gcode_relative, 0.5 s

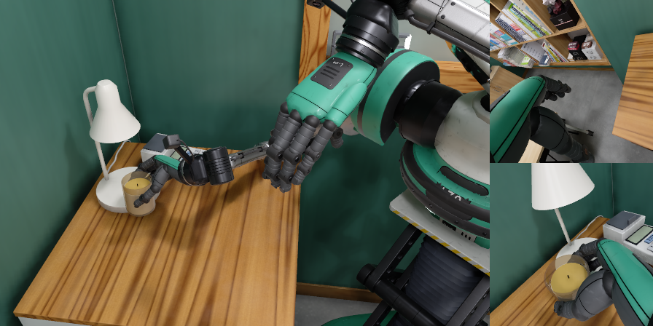R 519 -485 89, 74 -27 -61, -34 -94 1, 58, tips 15 8 124, 21 80 125, 4 82 126, -13 80 121, -27 77 109. L 424 -83 377, 0 0 -100, -100 0 0, 96, tips 15 12 123, 21 -106 124, 4 -106 125, -13 -107 122, -28 -104 102. Camera 755 223 707, -48 -63 -61, -79 61 -1

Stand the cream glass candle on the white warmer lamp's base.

T1 G91 G1 X-4.4 Y-62.8 Z-2.7 A-0.1 B-0.2 C0.1 S42.6
